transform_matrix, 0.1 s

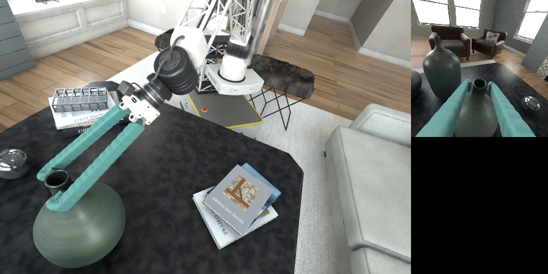R 891 -966 788, 25 -78 -58, -95 -31 1, 68. Camera 1250 -794 1286, -62 36 -70, 36 92 16
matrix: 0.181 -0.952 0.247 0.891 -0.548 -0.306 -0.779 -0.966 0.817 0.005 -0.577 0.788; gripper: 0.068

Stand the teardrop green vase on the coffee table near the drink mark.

matrix: 0.177 -0.952 0.250 0.890 -0.543 -0.306 -0.782 -0.966 0.821 0.003 -0.571 0.790; gripper: 0.028
